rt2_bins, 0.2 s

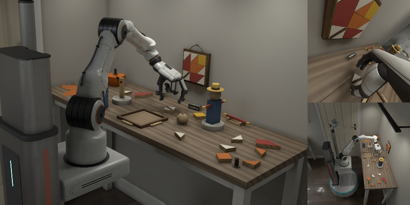R 710 181 865, 1 0 -100, 46 -89 0, 76, tips 21 18 177, 34 115 178, 9 115 178, -14 57 94, -30 55 85. Base. Camera -748 -1154 1499, 67 67 -32, 71 -70 3

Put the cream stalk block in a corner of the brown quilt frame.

0 118 124 123 128 127 125 113 128 128 128 128 128 128 128 128 128 128 128 128 128 128 128 128 128 128
